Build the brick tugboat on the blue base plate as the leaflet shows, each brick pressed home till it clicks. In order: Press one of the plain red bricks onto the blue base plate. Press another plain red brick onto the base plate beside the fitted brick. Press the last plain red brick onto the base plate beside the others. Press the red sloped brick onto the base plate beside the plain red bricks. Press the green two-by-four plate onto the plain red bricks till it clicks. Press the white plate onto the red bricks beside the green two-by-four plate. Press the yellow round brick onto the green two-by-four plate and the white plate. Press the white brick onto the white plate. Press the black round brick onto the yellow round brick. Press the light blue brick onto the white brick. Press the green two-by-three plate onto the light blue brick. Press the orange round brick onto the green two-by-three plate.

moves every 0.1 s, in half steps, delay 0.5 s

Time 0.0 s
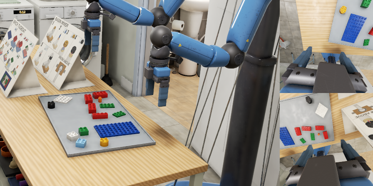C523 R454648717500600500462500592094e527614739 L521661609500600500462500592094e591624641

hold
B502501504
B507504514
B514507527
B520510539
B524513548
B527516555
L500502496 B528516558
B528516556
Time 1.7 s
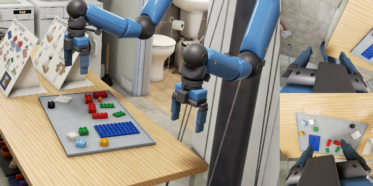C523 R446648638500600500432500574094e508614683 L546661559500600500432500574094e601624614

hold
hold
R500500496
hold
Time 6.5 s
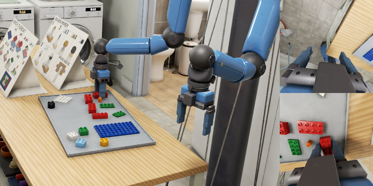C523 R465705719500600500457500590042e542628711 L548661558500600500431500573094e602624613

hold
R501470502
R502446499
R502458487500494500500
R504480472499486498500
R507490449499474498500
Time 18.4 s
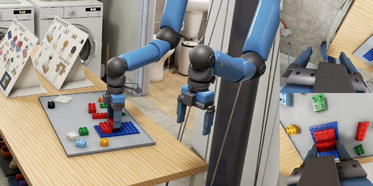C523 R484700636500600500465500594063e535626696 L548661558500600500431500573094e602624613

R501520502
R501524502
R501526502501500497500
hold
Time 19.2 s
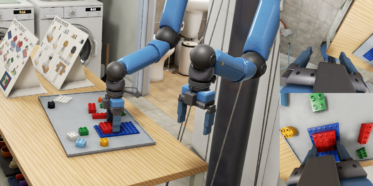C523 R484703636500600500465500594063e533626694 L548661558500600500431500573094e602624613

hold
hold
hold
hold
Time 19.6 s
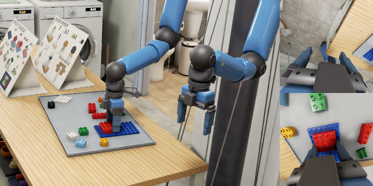C523 R484703636500600500465500594063e534626695 L548661558500600500431500573094e602624613

R500496500
R500478500
R499460503
R494466513
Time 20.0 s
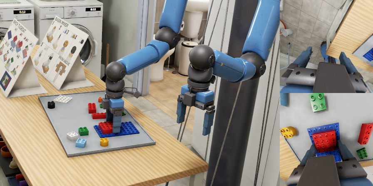C523 R484704636500600500465500594073e534626695 L548661558500600500431500573094e602624613

R487482526500504500500
R477490548502508499500
R463492568500510500500
R455494585500510500500
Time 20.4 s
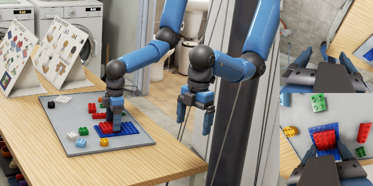C523 R483699636500600500465500594073e535626696 L548661558500600500431500573094e602624613

R450496597500512500500
R446498601501514502500
R448502600503514501500
R452506588503512501500
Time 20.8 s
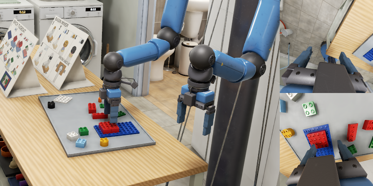C523 R479696644500600500469500595073e536627699 L548661558500600500431500573094e602624613

R459508575501510502500
R470508555501508502500
R481510534
R492510514500502500500
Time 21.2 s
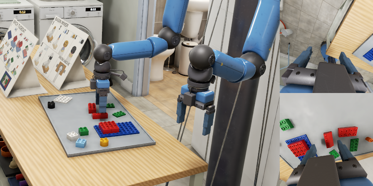C523 R467695668500600500479500598073e537628705 L548661558500600500431500573094e602624613

R498508504
hold
R500502500
hold
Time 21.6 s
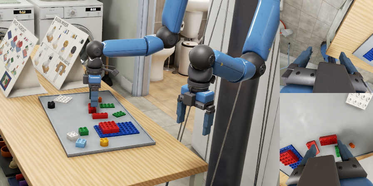C523 R460697680500600500485500599073e535627706 L548661558500600500431500573094e602624613

hold
hold
R500516500
R500530500
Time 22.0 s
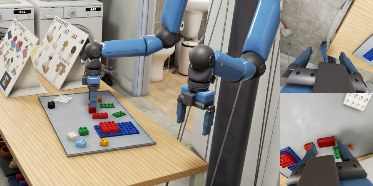C523 R459699681500600500486500599073e534627706 L548661558500600500431500573094e602624613

R500528500
R500520500
R500510500
hold
hold
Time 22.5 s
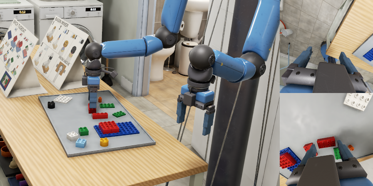C523 R459701681500600500486500599073e534627706 L548661558500600500431500573094e602624613

R501500502500500500479
hold
hold
hold
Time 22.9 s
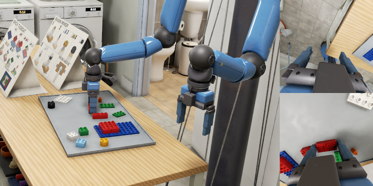C523 R459705681500600500486500599073e533627706 L548661558500600500431500573094e602624613

hold
R502498499
hold
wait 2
R498472501
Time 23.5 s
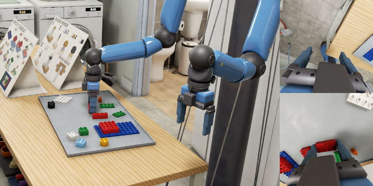C523 R459705681500600500486500599063e533627706 L548661558500600500431500573094e602624613

R501446497
R510454489502498499500
R519474477502496499500
R533484457500494500500
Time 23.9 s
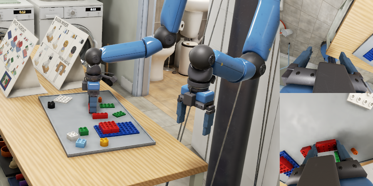C523 R460705681500600500485500599063e533627706 L548661558500600500431500573094e602624613

R549488437500492500500
R559490419500488500500
R569490408499486498500
R574494405499486498500
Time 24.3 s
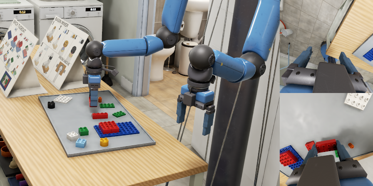C523 R461696679500600500485500599063e535627706 L548661558500600500431500573094e602624613

R571498407497486499500
R562500417497488499500
R553502429499490498500
R538506447499492498500
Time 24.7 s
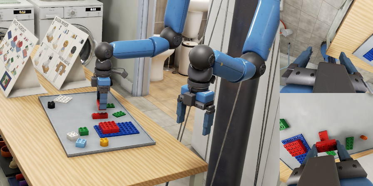C523 R474694661500600501476499597063e540628706 L548661558500600500431500573094e602624613

R525506467
R511508484
R502508496500498500500
R500508500
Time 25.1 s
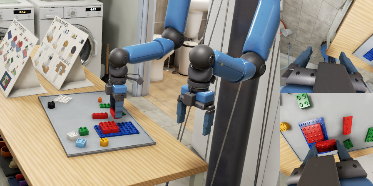C523 R487693645500600501468499595063e541628704 L548661558500600500431500573094e602624613

R500506500
hold
hold
hold
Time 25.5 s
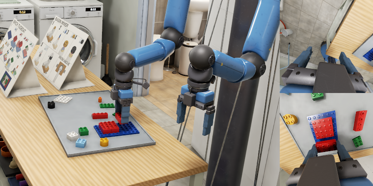C523 R492695639500600500465500594063e540628701 L548661558500600500431500573094e602624613

R500512500
R498526501
R497528499498502501500
R497522499
R497514499500500500500
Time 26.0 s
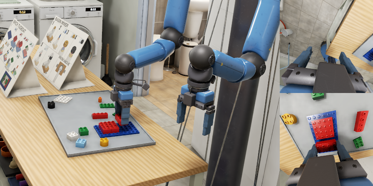C523 R492696639500600500465500593063e540628701 L548661558500600500431500573094e602624613

R500510500
R500510500
R501514502502500499500
R501520502
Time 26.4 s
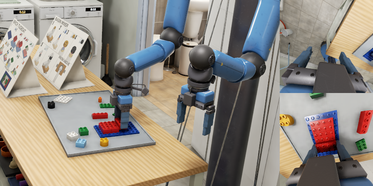C523 R491701638500600500465500594063e539627701 L548661558500600500431500573094e602624613

R501524502
R501522502
hold
hold
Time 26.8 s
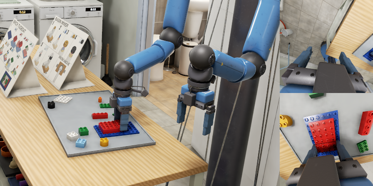C523 R491703638500600500465500594063e539627700 L548661558500600500431500573094e602624613

R501510502
R501502502500500500510
hold
R500500500
hold
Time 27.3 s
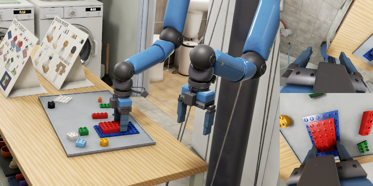C523 R491704638500600500465500594063e538627699 L548661558500600500431500573094e602624613

R501494502
R501476502
R498460501500498500500
R494466506500490500500
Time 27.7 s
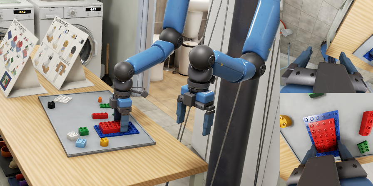C523 R491704638500600500465500594073e539628700 L548661558500600500431500573094e602624613

R488482514500476500500
R477490528500456500500
R466492541500438500500
R459492552500420500500
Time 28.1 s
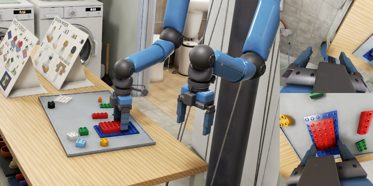C523 R491700638500600500465500594073e539627700 L548661558500600500431500573094e602624613

R453496558500410500500
R451500559500406500500
R451502559501406502500
R454504552501414502500
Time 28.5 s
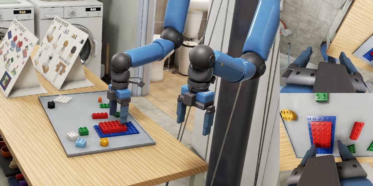C523 R487696643500600500442500582073e540628702 L548661558500600500431500573094e602624613

R462506546501428502500
R474510531501448502500
R485510518503466501500
R492508510
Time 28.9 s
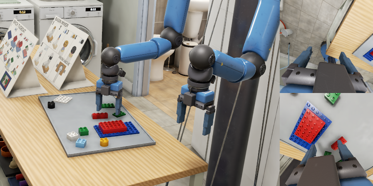C523 R476695656500600499404501527073e539628704 L548661558500600500431500573094e602624613

R497508502500496500500
R500506500
hold
hold
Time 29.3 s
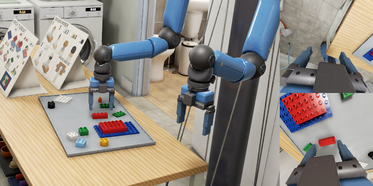C523 R469697664500600500402500479073e538628705 L548661558500600500431500573094e602624613

hold
R502516499
R502532499
R500530500
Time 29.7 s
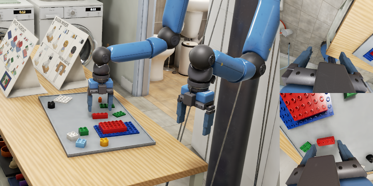C523 R468699665500600500403500475073e537628704 L548661558500600500431500573094e602624613

R500520500
hold
hold
R500500500500498500479
hold
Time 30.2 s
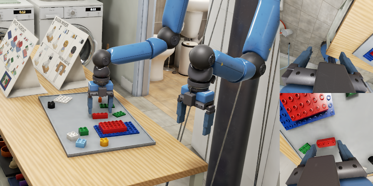C523 R469702665500600500403500475073e536627704 L548661558500600500431500573094e602624613

hold
hold
hold
hold
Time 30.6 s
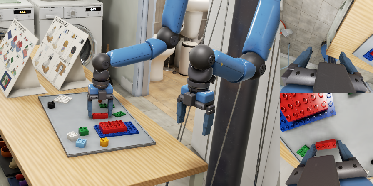C523 R468705665500600500403500475073e536627704 L548661558500600500431500573094e602624613

hold
hold
R500470500
R502444499500502500500
